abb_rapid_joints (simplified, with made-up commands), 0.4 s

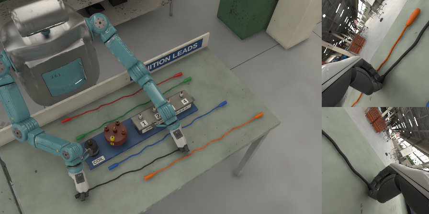R joints 48 9 -34 75 -6 -78 32, 637 -189 15, 4 -25 -97, 99 -12 7, 11, tips 14 33 124, 20 59 125, 4 60 124. L joints 55 18 -22 57 14 -57 0, 699 322 19, 10 23 -97, -99 11 -8, 10, tips 13 -35 124, 20 -60 125, 4 -59 125. Torso joints 289. Base. Camera 1166 -140 1390, -44 31 -84, 55 83 2
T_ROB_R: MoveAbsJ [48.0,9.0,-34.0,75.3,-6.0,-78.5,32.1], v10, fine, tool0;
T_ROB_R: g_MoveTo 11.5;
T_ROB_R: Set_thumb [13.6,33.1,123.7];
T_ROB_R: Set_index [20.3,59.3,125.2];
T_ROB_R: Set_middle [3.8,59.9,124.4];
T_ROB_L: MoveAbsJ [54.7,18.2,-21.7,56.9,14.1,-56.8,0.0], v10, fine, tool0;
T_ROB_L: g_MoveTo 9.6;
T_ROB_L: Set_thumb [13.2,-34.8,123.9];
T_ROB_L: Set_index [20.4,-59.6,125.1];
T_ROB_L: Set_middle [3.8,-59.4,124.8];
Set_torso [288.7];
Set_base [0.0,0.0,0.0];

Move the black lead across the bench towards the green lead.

T_ROB_R: MoveAbsJ [51.1,11.0,-35.1,80.4,-2.4,-84.7,31.5], v150, fine, tool0;
T_ROB_R: g_MoveTo 0.0;
T_ROB_R: Set_thumb [17.9,47.0,119.7];
T_ROB_R: Set_index [20.3,50.4,122.2];
T_ROB_R: Set_middle [3.8,56.6,123.4];
T_ROB_L: MoveAbsJ [55.9,19.5,-21.2,63.1,14.9,-64.0,0.3], v100, fine, tool0;
T_ROB_L: g_MoveTo 0.0;
T_ROB_L: Set_thumb [18.8,-54.6,116.9];
T_ROB_L: Set_index [20.2,-47.4,120.6];
T_ROB_L: Set_middle [4.1,-54.9,123.1];
Set_torso [289.6];
Set_base [0.2,0.0,0.0];
